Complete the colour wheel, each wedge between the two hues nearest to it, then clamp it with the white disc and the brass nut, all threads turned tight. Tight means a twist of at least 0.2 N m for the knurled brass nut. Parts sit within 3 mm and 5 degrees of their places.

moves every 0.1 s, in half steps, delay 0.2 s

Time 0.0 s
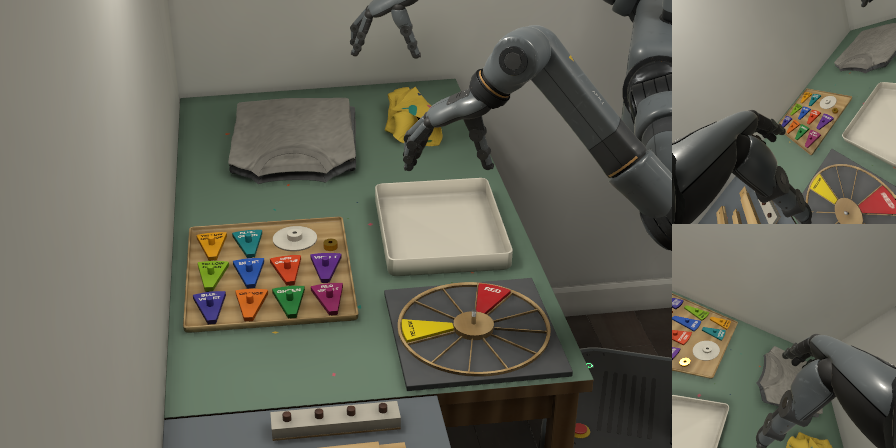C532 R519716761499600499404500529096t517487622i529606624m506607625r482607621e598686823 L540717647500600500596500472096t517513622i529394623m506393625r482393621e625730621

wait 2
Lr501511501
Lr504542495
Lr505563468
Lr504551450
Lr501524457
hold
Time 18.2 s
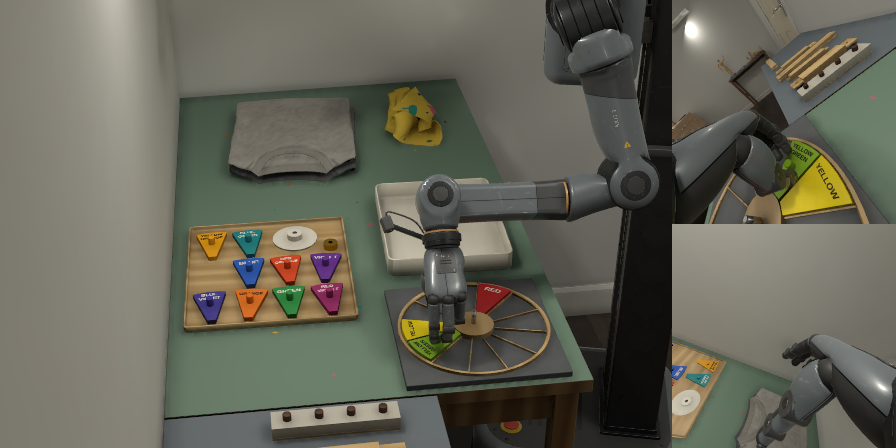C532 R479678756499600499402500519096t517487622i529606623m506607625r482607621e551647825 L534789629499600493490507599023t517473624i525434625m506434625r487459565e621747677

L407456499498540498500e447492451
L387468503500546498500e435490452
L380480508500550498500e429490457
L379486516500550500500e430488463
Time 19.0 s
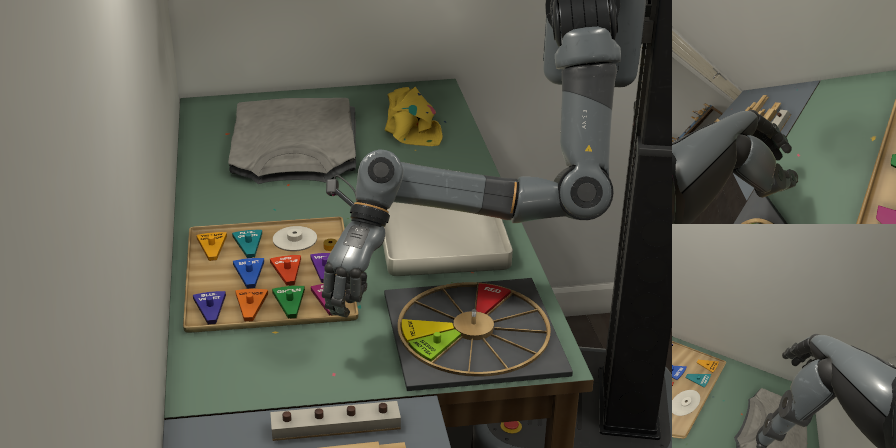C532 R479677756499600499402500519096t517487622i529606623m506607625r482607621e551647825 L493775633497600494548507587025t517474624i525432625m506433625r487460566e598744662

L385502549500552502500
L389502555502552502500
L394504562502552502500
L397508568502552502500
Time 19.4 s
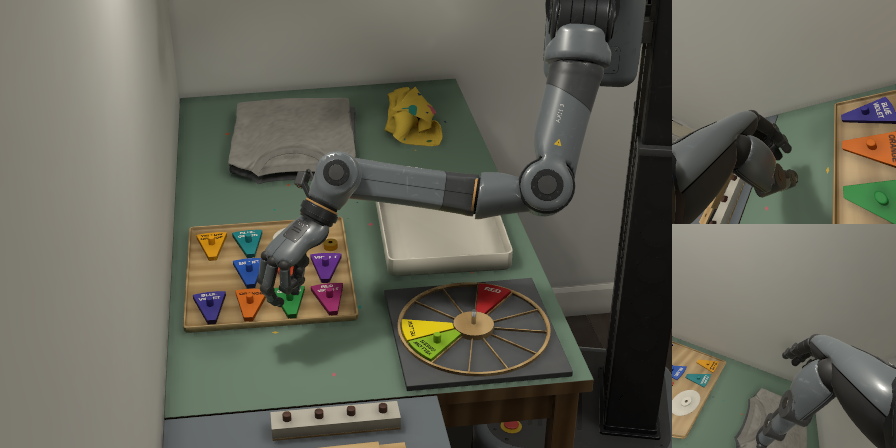C532 R479678756499600499402500519096t517487622i529606623m506607625r482607621e551647825 L471775640495600495574507567025t517474624i525432625m506433625r487460566e581739660

L400514575500552502500
L406518575500550502500
L420528563500540500500
L438534543502528500500
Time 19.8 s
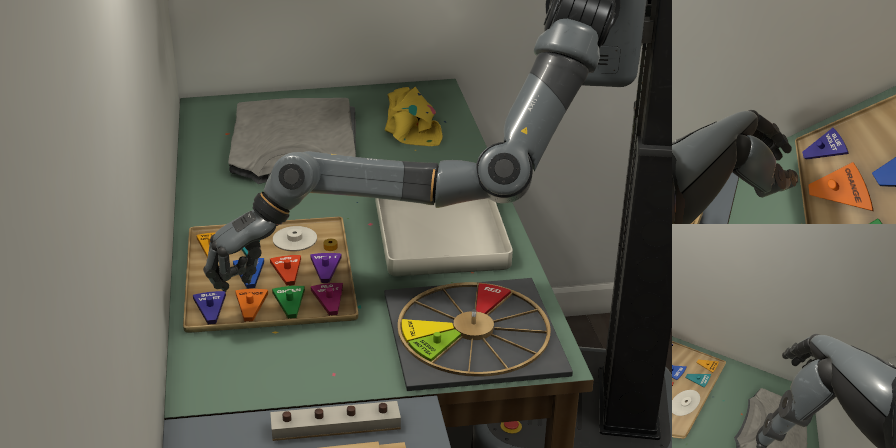C532 R479678756499600499402499519096t517487622i529606623m506607625r482607621e551647825 L446777656493600497595507530025t517474624i525432625m506433625r487460566e564733663

L465538524502516502500
L489536509
L502526502
hold
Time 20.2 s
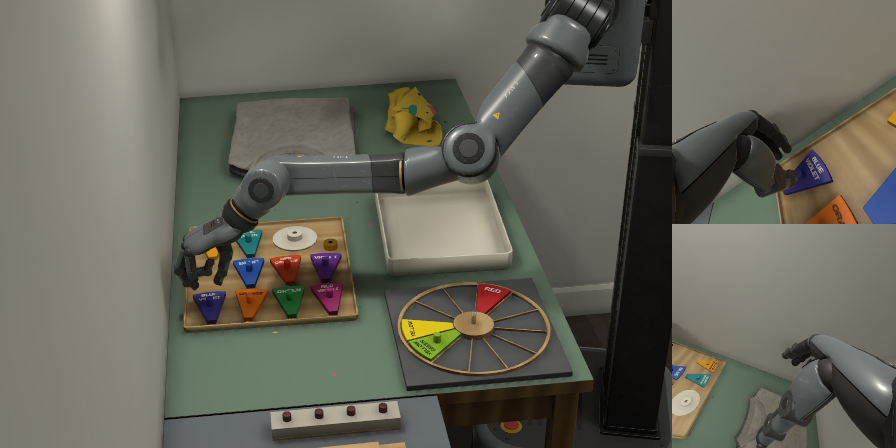C532 R479678756499600499402500519096t517487622i529606623m506607625r482607621e551647825 L434783664493600499599507513025t517474624i525432625m506433625r487460566e551728670

hold
hold
L502514498
L503526494
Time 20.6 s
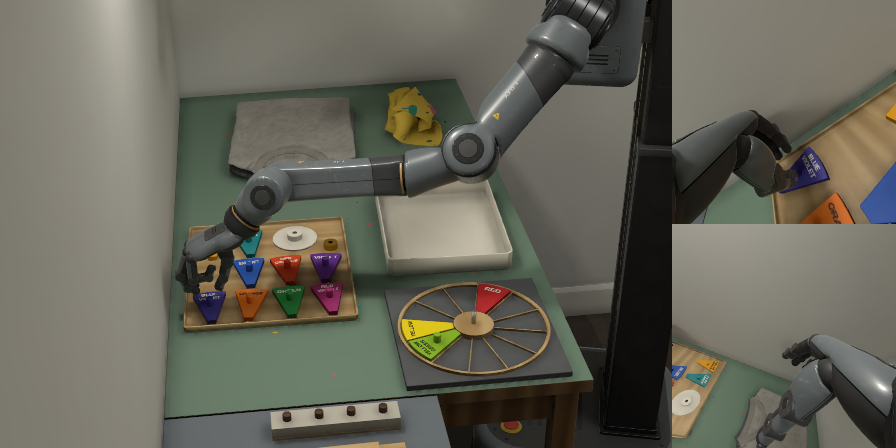C532 R479678756499600499402500519096t517487622i529606623m506607625r482607621e551647825 L435785664493600499599507513025t517474624i525432625m506433625r487460566e551728671

L503530494
L500526498t500496500i500504500m500503500
L500520502t500494500i499506500m500505500
L500514502i499506500m500505500
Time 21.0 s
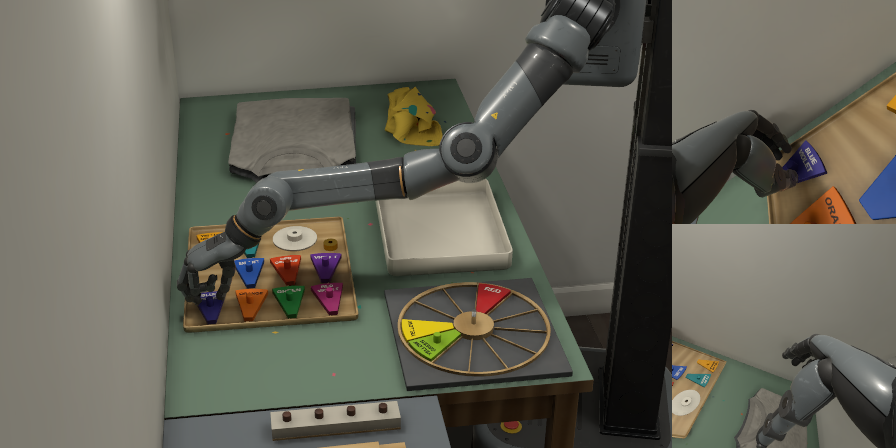C532 R479678756499600499402500519096t517487622i529606623m506607625r482607621e551647825 L435791663493600499599507513025t517474624i525432625m506433625r487460566e551728672

Lt501500500i499506500m500505500
Lt500501500i499506500m500505500
Li499506500m500505500
Li500502499m500505500
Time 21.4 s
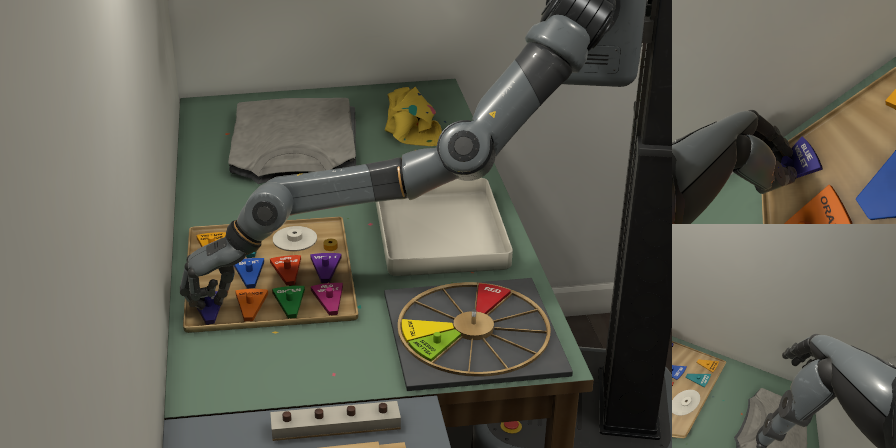C532 R479678756499600499402500519096t517487622i529606623m506607625r482607621e551647825 L435793663493600499599508513014t517469624i525439625m506438625r487460566e550728674

Lm500505500
Li500500499m500505500
Lt501497499i500503499m500501499
Lt501491498i500506499m500502498r500500499
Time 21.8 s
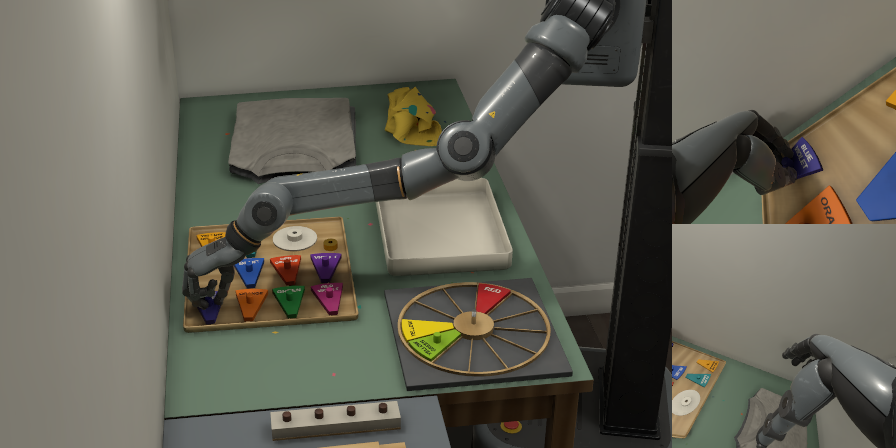C532 R479678756499600499402500519096t517487622i529606623m506607625r482607621e551647825 L435793663492600499599508513011t516471624i525441625m506445625r487460566e550728674

L502498500t502485496i499508498m500504497r500500497
L502478500t502484495i499510497m500506497
L504452498500502500500t502484495r500500497
L527436491500512500500i499509497m500504498r500500497
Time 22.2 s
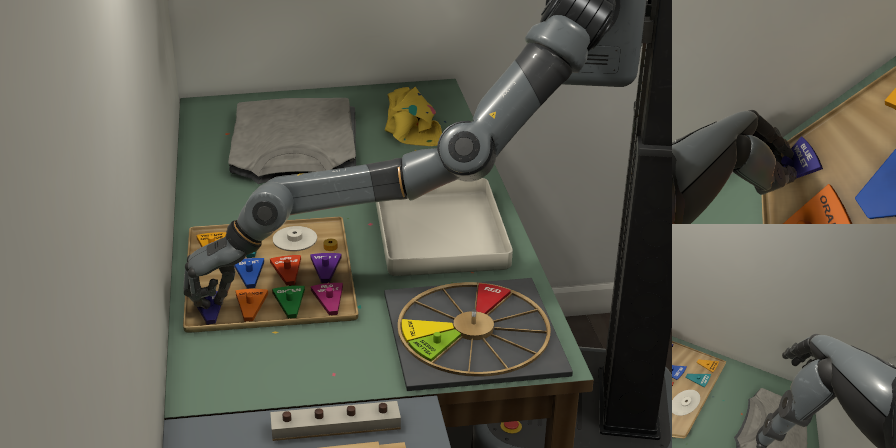C532 R479678756499600499402500519096t517487622i529606623m506607625r482607621e551647825 L435792663493600499599507513008t516469623i525442625m506447623r487460564e550728673

L558434483500526500500
L585446476500542500500i499510497r500500497
L604460472502554498500i499510496
L612476475502560498500t502488496r500499497
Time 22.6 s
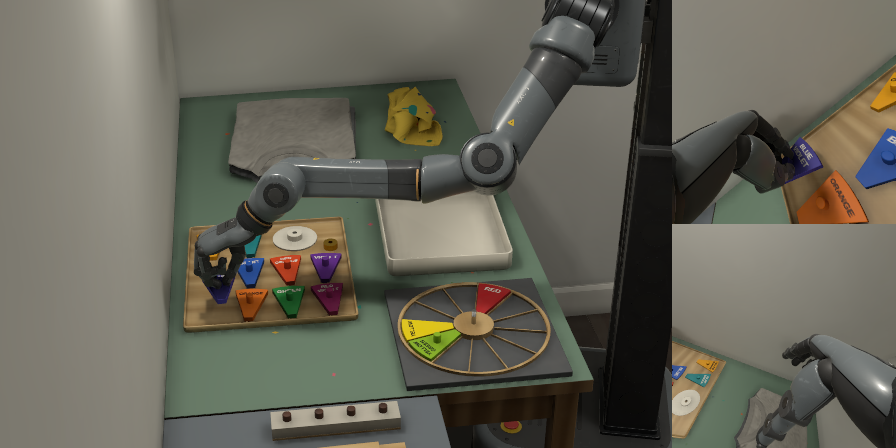C532 R479678756500600499402500519096t517487622i529606623m506607625r482607621e551647825 L443779661492600499600508500002t517465622i524443625m506449622r487460561e558730664

L617486480502562498500
L623494484500560498500
L626496487500560498500m500503499r500499498
L630498487502562498500
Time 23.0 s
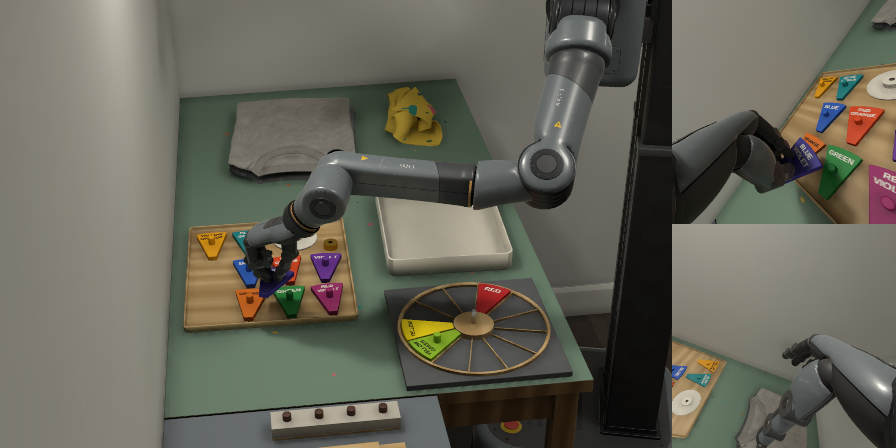C532 R479678756500600499402500519096t517487622i529606623m506607625r482607621e551647825 L467775656493600502591507458002t517465622i524443625m506449622r487459558e578725646

L633498486502562498500
L635500484502560498500
L631500481502558498500
L634500478502558498500
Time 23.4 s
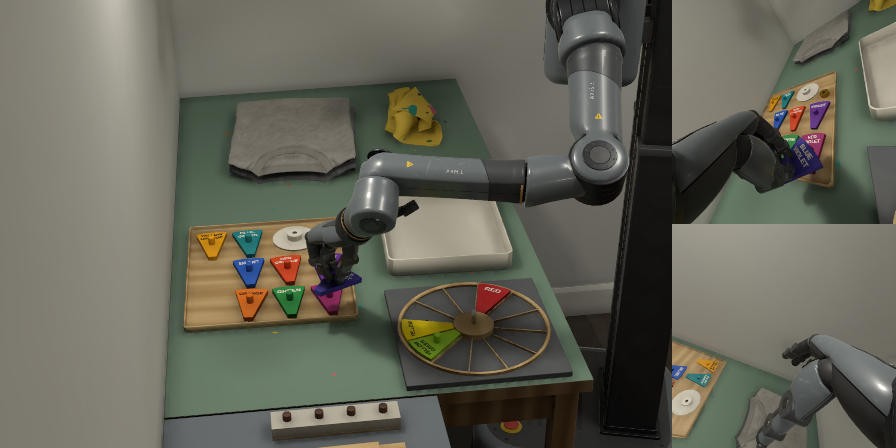C532 R479678756500600499402500519096t517487622i529606623m506607625r482607621e551647825 L495775653495600505564507423002t517465622i524443625m506450622r487458556e596719637

L630500475502558498500
L631500469502558498500
L629500465500556498500
L628504461500554498500
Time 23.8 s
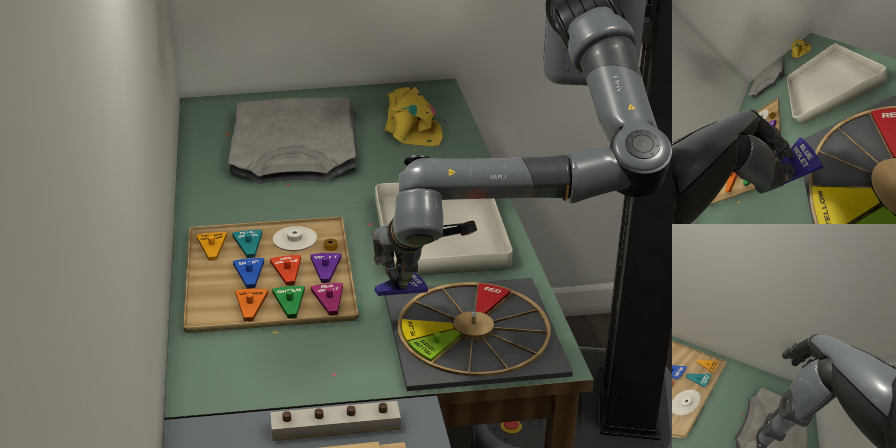C532 R479678756500600499402500519096t517487622i529606623m506607625r482607621e551647825 L523775649497600507526507404002t517465622i524443625m506450622r487458556e612714635

L628508457500556498500e549466498
L625514450500556496500e543462497
L619518446500552496500e536466498
L598528451502544498500e526478501
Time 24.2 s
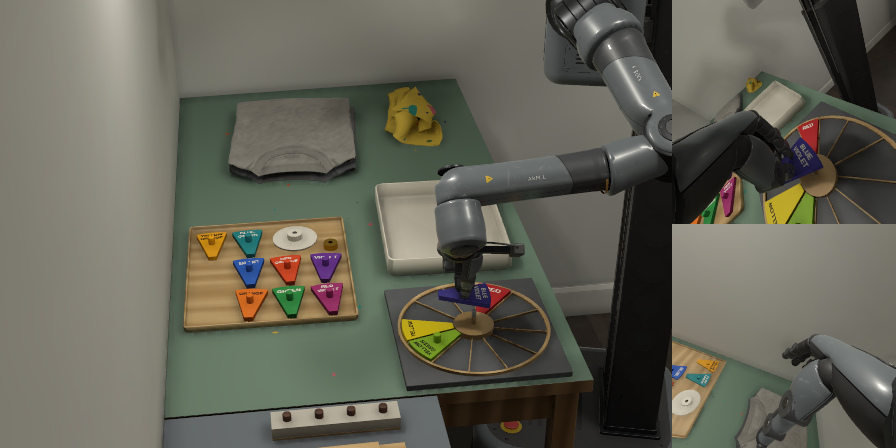C532 R479678756500600499402500519096t517487622i529606623m506607625r482607621e551647825 L551776640500600507486507401002t517465622i524443625m506450622r487458556e624708635

L573540460502534498500
L539544476500518498500
L515538492
L502522500
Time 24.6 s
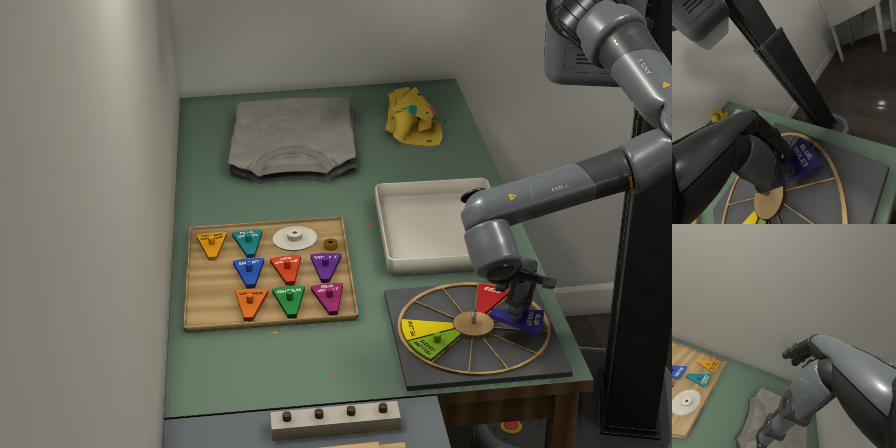C532 R479677756499600499402500519096t517487622i529606623m506607625r482607621e551647825 L569783631503600507458508409002t517465622i524443625m506450622r487458556e630703635

L500508502
hold
hold
L498502504496510502500
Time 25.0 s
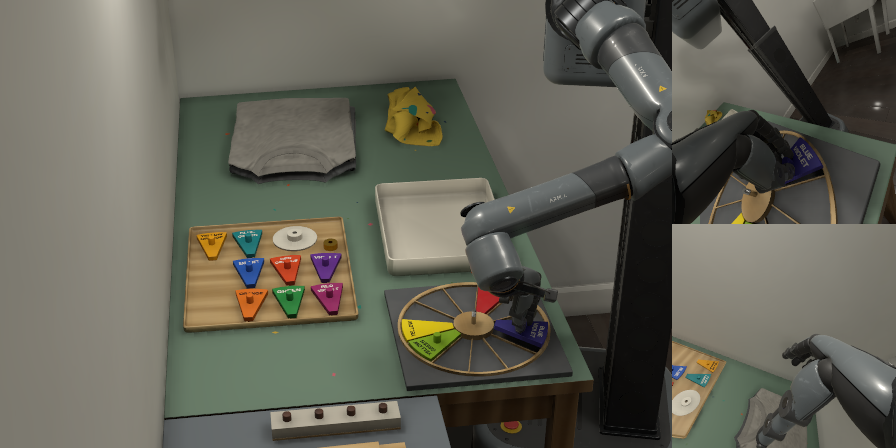C532 R479678756499600499402500519096t517487622i529606623m506607625r482607621e551647825 L570787631504600507458508410002t517465622i524443625m506450622r487458556e629705635

L493504505494520501500
L493504505496516502500
L498506502
L500508500
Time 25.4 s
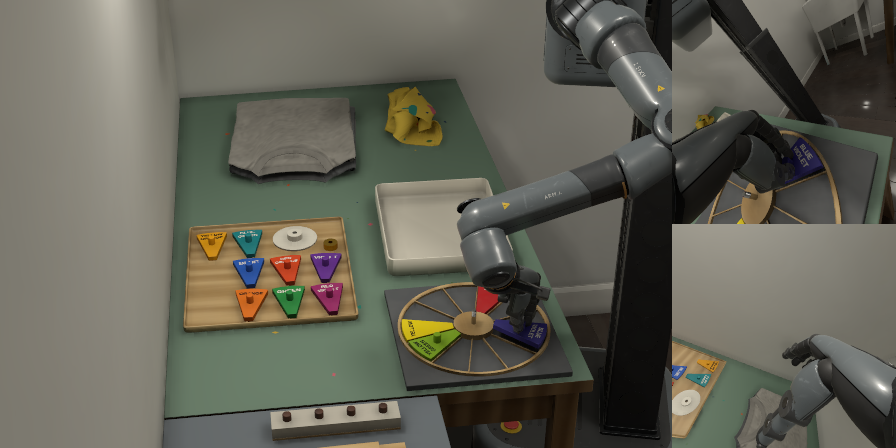C532 R479678756499600499402500519096t517487622i529606623m506607625r482607621e551647825 L569787631503600504451505413002t517465622i524443625m506450622r487458556e628705635

L502512500
L502512500
L500510500
L500506500
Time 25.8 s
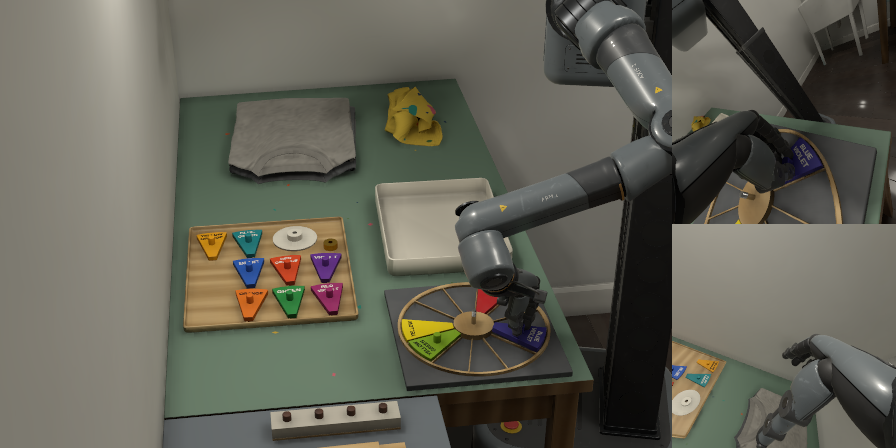C532 R479678756499600499402500519096t517487622i529606623m506607625r482607621e551647825 L569789632503600504449505414002t517465622i524443625m506450622r487458556e627705635

Lt501488497i499511496r500499500
hold
L500500500
Lt501491497i499509497m500502499
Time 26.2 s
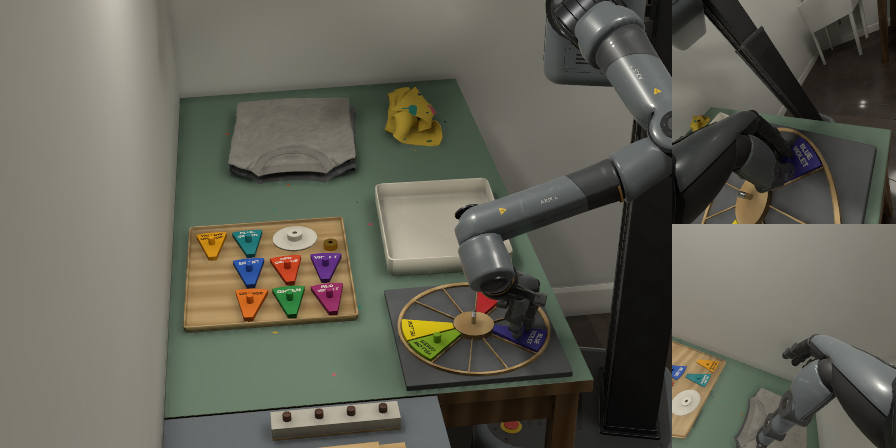C532 R479678756499600499402500519096t517487622i529606623m506607625r482607621e551647825 L569791632503600504449505414001t516464622i524443625m506450622r486457556e627706635

Lt500497499i500503499m500501500
Lt500501500i500499500m500499500
Lt500501500
Lt500502500i500499500m500498500
Lt500503500i500498500m500497500
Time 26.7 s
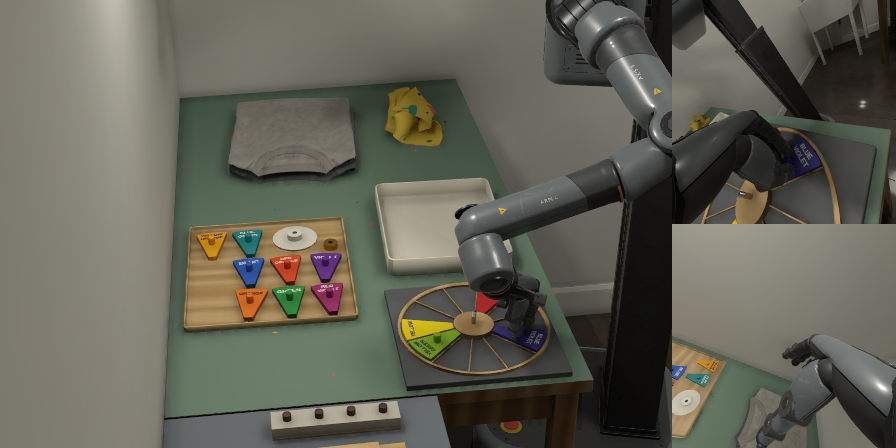C532 R479678756499600499402500519096t517487622i529606623m506607625r482607621e551647825 L569791632503600504449505414003t516465623i525441625m506449623r486457556e627706635

Lt500506500i501495499m500492500r500501502
Lt500506500i501495499m500488501r500501505
Li500497499m500489501r500501505
Lt500500501i500499500m500495501r500501505
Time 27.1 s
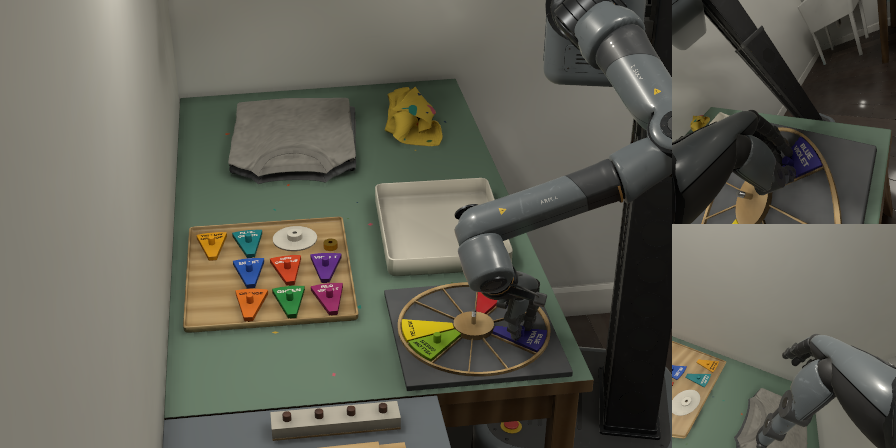C532 R479678756499600499402500519096t517487622i529606623m506607625r482607621e551647825 L569791632503600504449505414013t516470623i525438625m506443623r486458557e627706635

L500496500t500502501i500497501m500496501r500501505
L498474502m500497501r500501504
L493452505500496500500i500498500r500501503
L467444520500488500500
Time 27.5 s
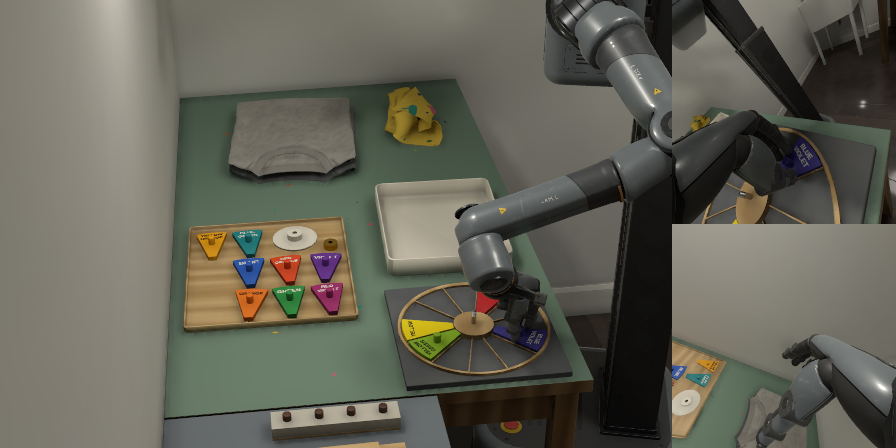C532 R479678756499600499402500519096t517487622i529606623m506607625r482607621e551647825 L569790632503600504449505414022t516473624i525434625m506434624r487459564e627706635

L437448539502476500500
L409458552502466500500
L392470558502460500500e453520492
L382480560502460500500
